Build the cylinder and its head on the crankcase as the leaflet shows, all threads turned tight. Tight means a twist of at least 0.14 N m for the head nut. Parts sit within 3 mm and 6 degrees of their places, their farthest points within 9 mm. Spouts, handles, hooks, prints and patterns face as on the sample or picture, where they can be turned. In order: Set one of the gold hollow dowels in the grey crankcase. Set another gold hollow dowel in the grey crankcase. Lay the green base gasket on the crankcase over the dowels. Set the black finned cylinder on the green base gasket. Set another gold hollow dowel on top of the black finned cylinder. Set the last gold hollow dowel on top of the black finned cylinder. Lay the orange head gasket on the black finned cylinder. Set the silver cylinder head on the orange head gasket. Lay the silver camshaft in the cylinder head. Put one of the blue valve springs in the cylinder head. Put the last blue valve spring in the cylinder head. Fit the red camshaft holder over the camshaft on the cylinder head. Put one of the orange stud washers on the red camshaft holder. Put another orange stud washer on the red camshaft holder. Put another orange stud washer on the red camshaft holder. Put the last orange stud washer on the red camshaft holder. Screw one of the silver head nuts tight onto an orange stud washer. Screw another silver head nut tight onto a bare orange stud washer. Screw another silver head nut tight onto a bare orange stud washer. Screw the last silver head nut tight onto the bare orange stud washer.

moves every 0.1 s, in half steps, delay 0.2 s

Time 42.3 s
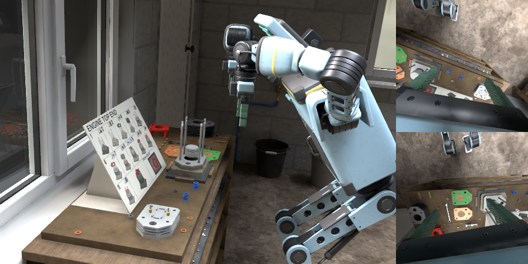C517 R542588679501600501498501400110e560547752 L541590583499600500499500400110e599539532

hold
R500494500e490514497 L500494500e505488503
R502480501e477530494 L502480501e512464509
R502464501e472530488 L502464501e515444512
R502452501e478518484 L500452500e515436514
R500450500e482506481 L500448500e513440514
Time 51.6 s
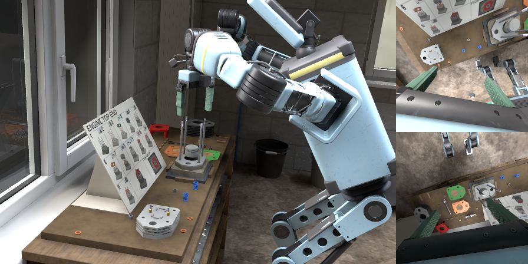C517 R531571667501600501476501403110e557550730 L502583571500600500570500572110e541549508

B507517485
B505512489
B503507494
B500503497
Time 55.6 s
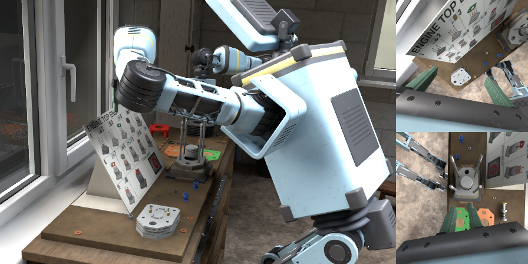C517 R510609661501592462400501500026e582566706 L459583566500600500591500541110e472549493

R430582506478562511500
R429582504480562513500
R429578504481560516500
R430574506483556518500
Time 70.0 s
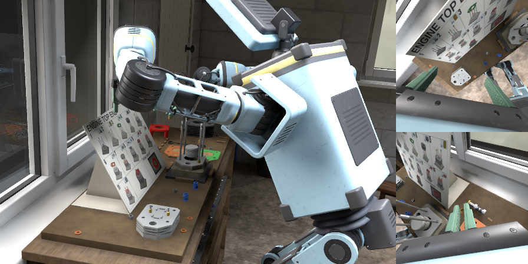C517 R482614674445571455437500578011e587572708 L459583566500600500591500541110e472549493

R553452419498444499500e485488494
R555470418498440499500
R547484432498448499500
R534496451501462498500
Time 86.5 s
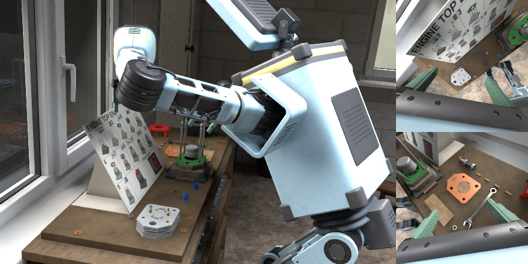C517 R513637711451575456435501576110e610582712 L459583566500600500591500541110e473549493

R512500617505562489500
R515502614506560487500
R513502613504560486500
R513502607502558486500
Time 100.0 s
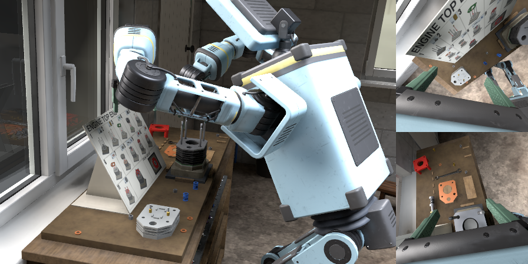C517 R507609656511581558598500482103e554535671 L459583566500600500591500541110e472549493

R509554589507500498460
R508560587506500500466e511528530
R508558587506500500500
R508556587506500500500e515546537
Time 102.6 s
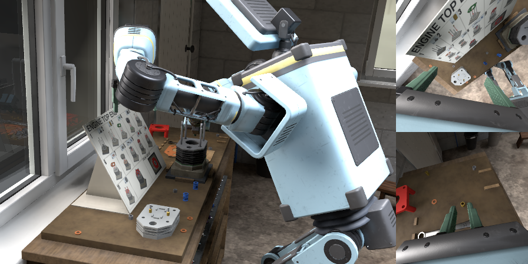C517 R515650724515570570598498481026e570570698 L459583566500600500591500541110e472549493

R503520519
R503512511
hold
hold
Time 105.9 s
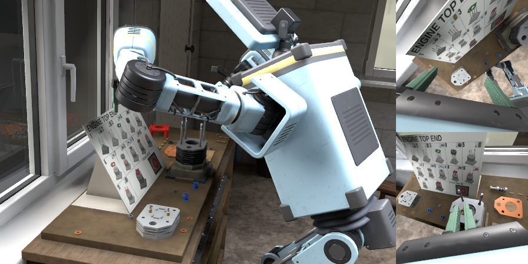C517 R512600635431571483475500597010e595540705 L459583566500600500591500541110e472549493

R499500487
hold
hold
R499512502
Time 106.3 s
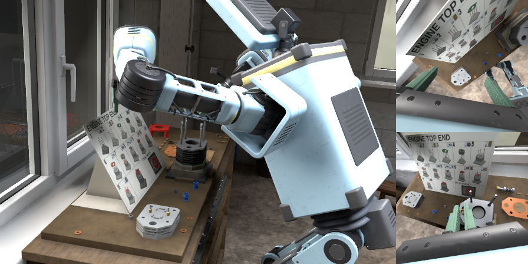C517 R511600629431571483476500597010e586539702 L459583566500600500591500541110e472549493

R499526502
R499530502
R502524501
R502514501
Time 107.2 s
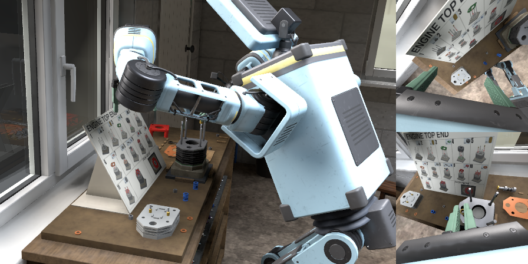C517 R511604629430569482476500597010e585544703 L459583566500600500591500541110e472549493

R500490500e503478495
R501494498e501494498
hold
hold
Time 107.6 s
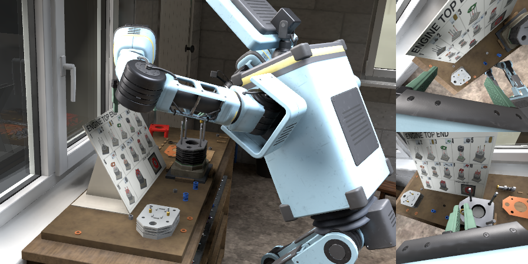C517 R511603629431571483476500597010e585541702 L459583566500600500591500541110e472549493

R500506500
R500512500
R500514500
R500512500
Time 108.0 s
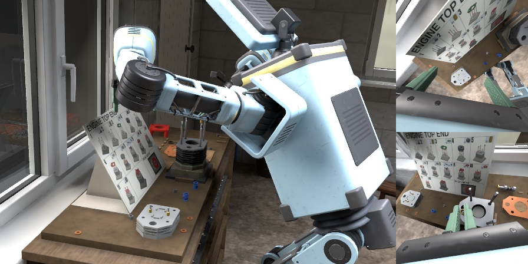C517 R511604629431571483476500597010e585542702 L459583566500600500591500541110e472549493

R500508500
hold
hold
hold
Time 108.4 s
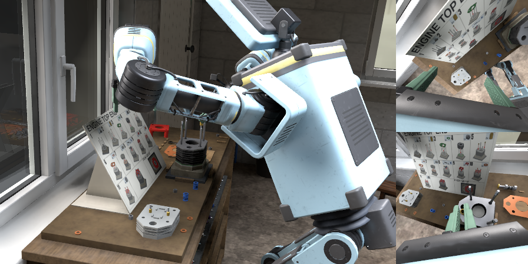C517 R511606629431571483476500597010e584544703 L459583566500600500591500541110e472549493

R500526500
R500552500e486538507
R501570502501500498500e481552503
R501574502e482556505
R502562501499500496500e485544500
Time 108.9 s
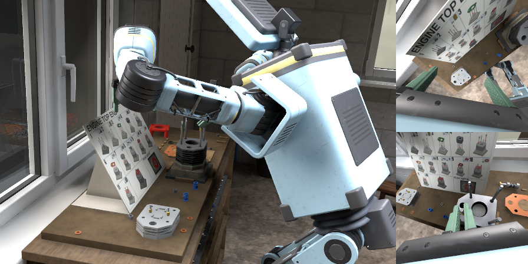C517 R511613629431570482475500597010e583548703 L459583566500600500591500541110e472549493

R502548501500500494500e488526499
R502536501
R502528501
R504530501501500496500
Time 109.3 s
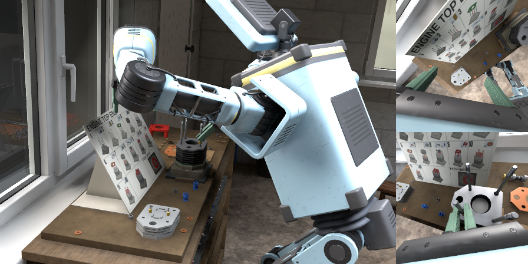C517 R511624629433572482475501597010e580557703 L459584566501600500591499541110e472550493

R501532502
R501532502
R499532502
R499526502501502496500
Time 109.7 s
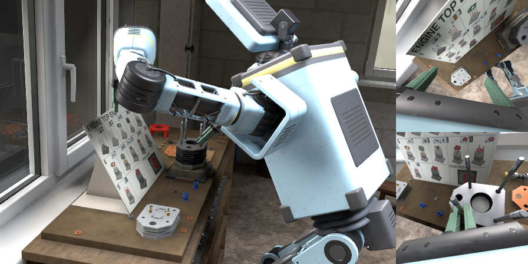C517 R511628629433572482475501597010e579561704 L459583566500600500591500541110e472550493

hold
hold
hold
R499512502501500498500
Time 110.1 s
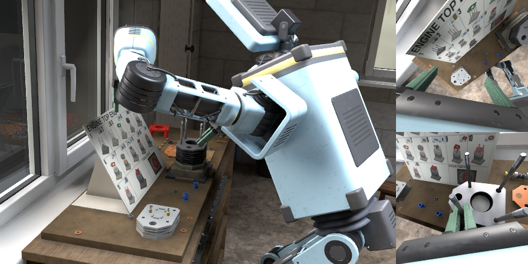C517 R511628629432571483475500597010e579563704 L459583566500600500591500541110e472550493

R499502502500500500510e499492498
R499500502e499492498
hold
hold
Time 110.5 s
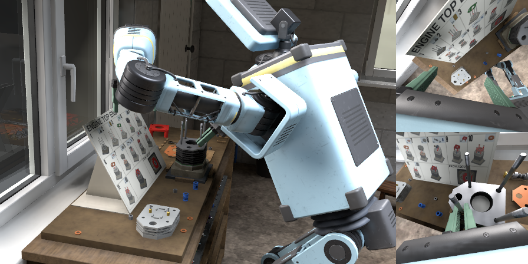C517 R511628629432571483475500597018e579562704 L459583566500600500591500541110e472549493

R500496500
R506484502
R515470504
R535468509
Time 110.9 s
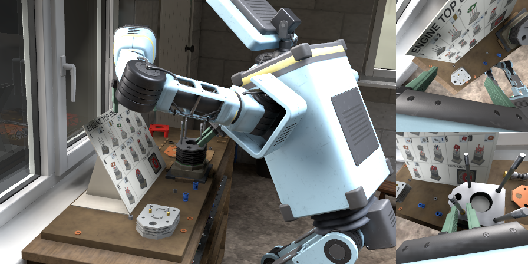C517 R512628629432571483475500597020e579562704 L459583566500600500591500541110e472549493

R549476511e541482517
R535488509e531486515
R512496503
R500500500
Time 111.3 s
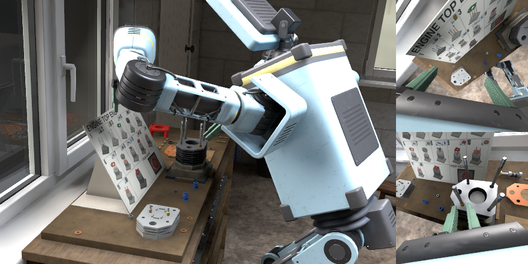C517 R519622631432571482475500597020e585558706 L459583566500600500591500541110e472549493

hold
hold
hold
R506510522500500500505
R516520548
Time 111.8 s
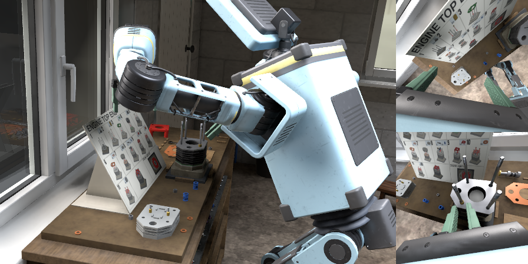C517 R520622631432571483475500597020e587557707 L459583566500600500591500541110e472549493

R528528572
R537532585e622544531
R539534593500502500500e633552521
R539534595500506500500e630542510
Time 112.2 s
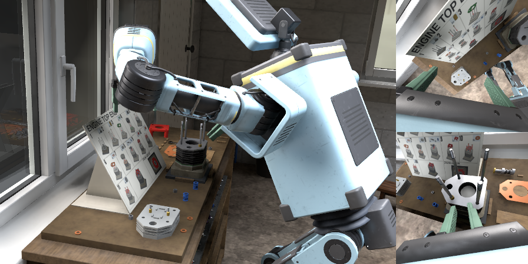C517 R523625640432571482475500597025e599560711 L459583566500600500591499541110e472549493

R538530597500510500500
R537526599500514500500
R537522601500520500500
R539520602500526500500
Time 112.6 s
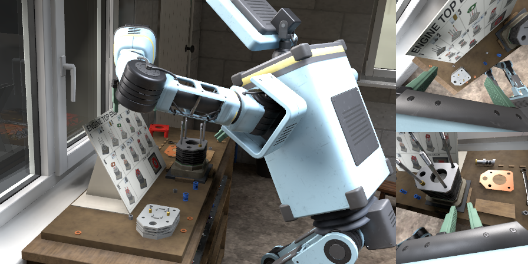C517 R532632661431571485479501598025e627569714 L459583566500600500591500541110e472549493

R538516604500530500500
R538512604501532498500
R538512604502534499500
R538514604502534501500
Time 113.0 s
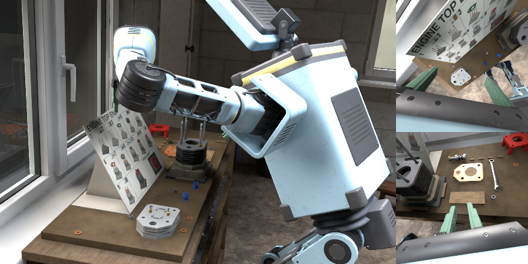C517 R540637683430571498497501600025e646571710 L459583566500600500591500541110e472549493

R540512604500534500500
R540512604500534500500
R540512604502534501500
R541512602502532501500
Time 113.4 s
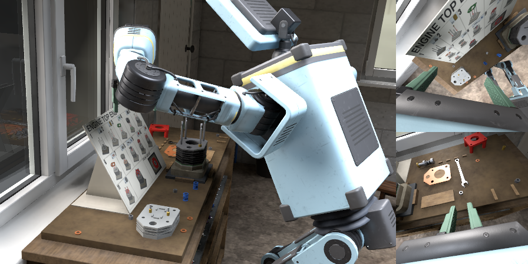C517 R548640706432571516523500597025e657572705 L459583566500600500591500541110e472549493

R541512602500532500500
R541512602500534500500
R543512603500534500500
R541510602502534501500
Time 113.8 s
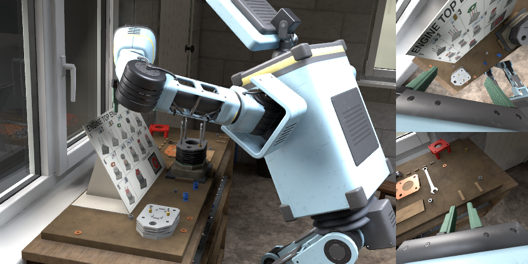C517 R557642729438571532546500589025e661572703 L459583566500600500591500541110e472549493

R541512602502532499500
R540510598501532498500
R533508577500526500500
R523506552500518500500
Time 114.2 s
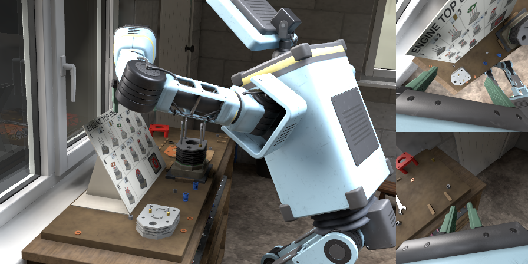C517 R566645751448571547567499574025e660572703 L459583566500600500591500541110e472549493

R511502528502510501500
hold
R500500500
hold
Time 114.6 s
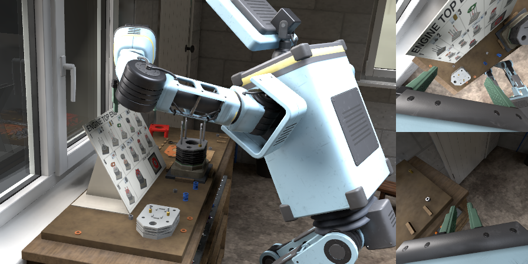C517 R572646764455571555577499564025e658572705 L459583566500600500591500541110e472549493

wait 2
B501497504
B503491515
B506484529
B509477541
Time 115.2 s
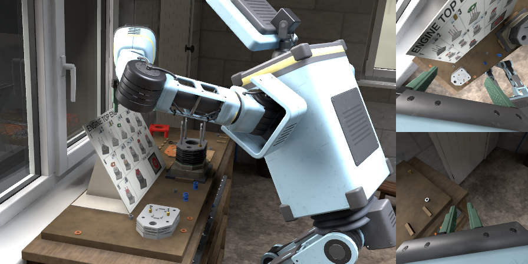C517 R571646764455571555577499564025e657573705 L459583566500600500591499542110e473549493

B511473548
B511472548
B509476542
B507483531
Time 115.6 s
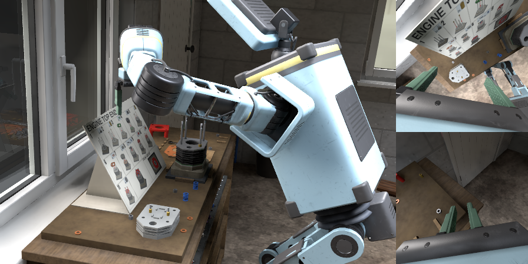C517 R551646769449571549569499572025e644573721 L463583560500600500586500552110e485549489

B504491517
B501495509
B501492514
B502484528
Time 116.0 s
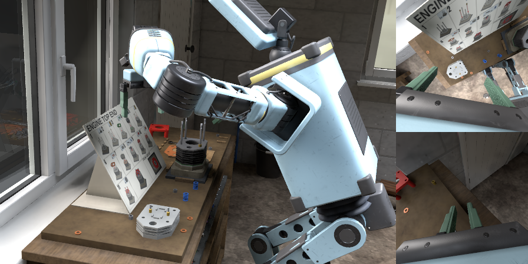C517 R534647773445571544562499579025e630573733 L466583555500600500580500560110e495549487

B503476540
B504472547
B505471547
B504475542
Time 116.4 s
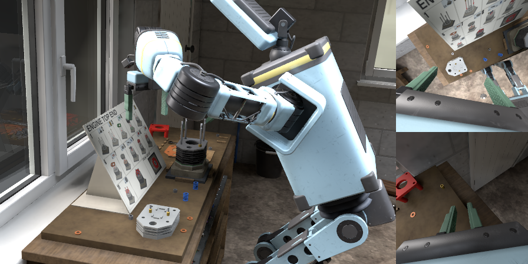C517 R522646772442571540555499583025e621573741 L471583551500600500575499566110e505549485

B503481533
B502489519
hold
hold
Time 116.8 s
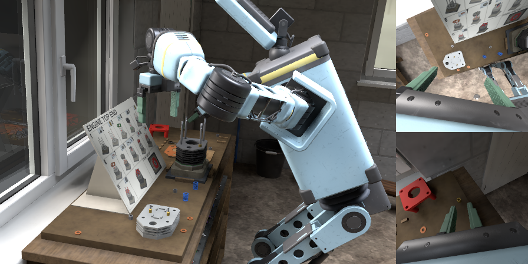C517 R501647772437571532544499590025e604573753 L479583546500600500566500575110e521549484

hold
hold
hold
hold
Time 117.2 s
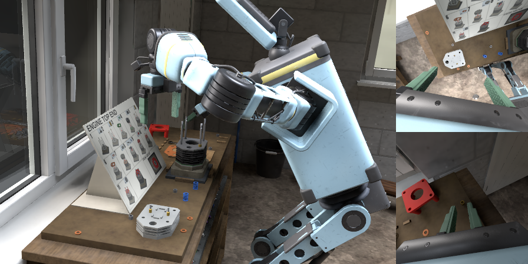C517 R499646772437571532544499590025e602573754 L479583545500600500566499576110e522549484

hold
R486516507
R472534513
R468538512498500499500
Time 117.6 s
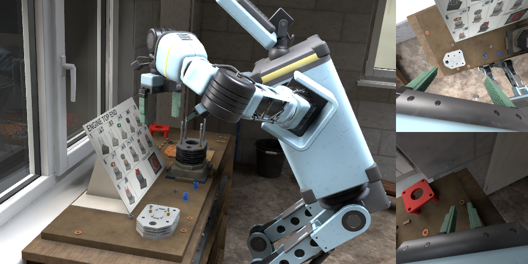C517 R499646772437571531544499590025e602573754 L479583545500600500566500576110e522549484

R472530511
R478524511
R483520510
R490512506
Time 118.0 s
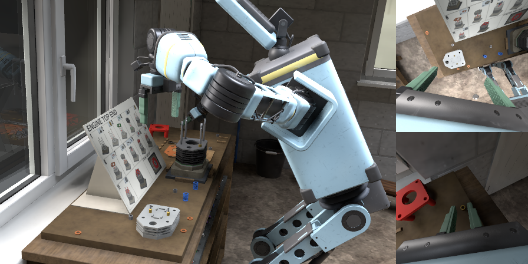C517 R493654775437571531544500590025e593575754 L479583545500600500566500576110e522549484

hold
R500498500
R500498500500500500474
hold
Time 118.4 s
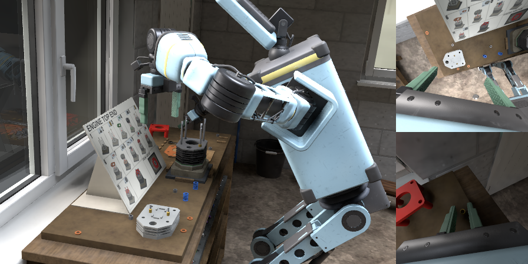C517 R491656776437571531544500590025e590576753 L479583545500600500566500576110e522549484

hold
hold
hold
hold
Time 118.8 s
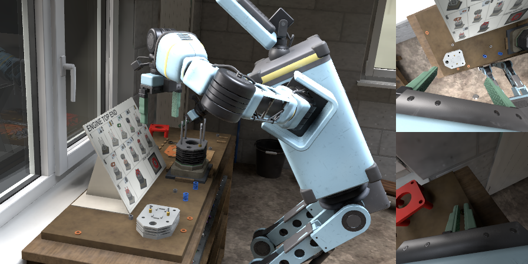C517 R491656776437571531544500590010e590576753 L479583545500600500566500576110e522549484

R500478494500496500500
R501456482500492500500
R503450451500478500500
R503452420500464500500
R505452404500456500500
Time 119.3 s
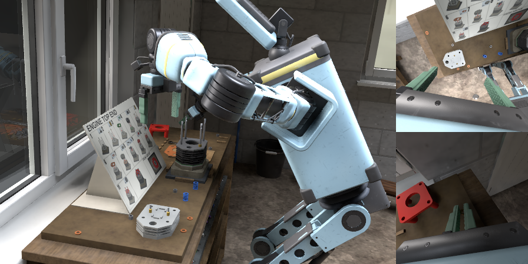C517 R491650773435571528539500592010e593575754 L479583545500600500566500576110e522549484

R507454398500454500500
R507456398499454502500
R507454398498454501500
R507454396498454499500
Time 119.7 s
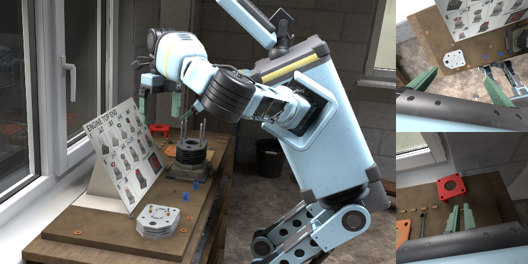C517 R492640752430571506508499600010e601572754 L479583545500600500566500576110e522549484

R509454397500454500500
R509454399500454500500
R509454399500452500500
R509454397500452500500
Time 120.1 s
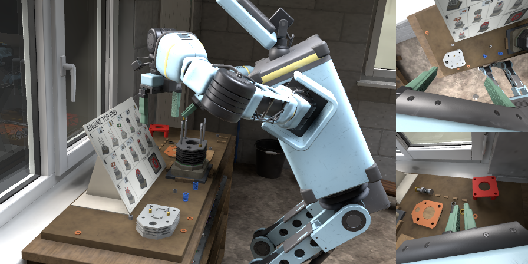C517 R494629730432570481473500596010e604571754 L479583545500600500566500576110e522549484

R511456397498454499500
R513454400498454499500e467488501
R513452400500454500500e456484501
R513454400500454500500e450486501
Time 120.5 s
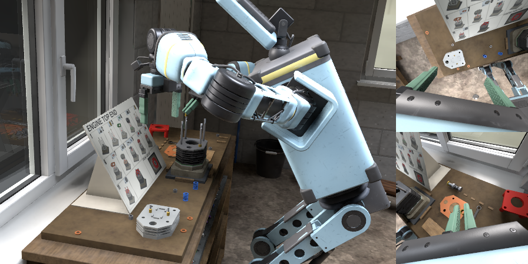C517 R497620707442570458442501581010e601570754 L479583545500600500566500576110e522549484

R513456400500454500500e445486498
R512454402500456500500e436484493
R512456402498458499500e430480489
R509462399498462499500
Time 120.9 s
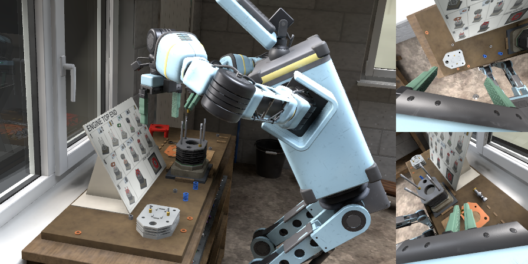C517 R499609685460570441417500556010e591567754 L479583545500600500566500576110e522549484

R502466399500468500500
R496476400500476500500
R491484404500484500500e417480469
R488492420498492499500e434480468
